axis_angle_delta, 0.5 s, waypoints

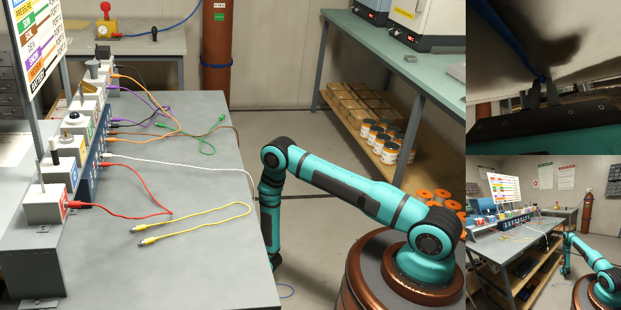R 622 -514 21, 59 -54 -59, 68 74 0, 13. Base. Camera 842 980 1521, -10 -86 -51, -99 9 4

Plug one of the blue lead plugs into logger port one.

position: -3.2 -0.3 17.7; rotation: 0.68 0.72 -0.14 11.0; gripper: 0.0
base: 0.0 0.0 0.0
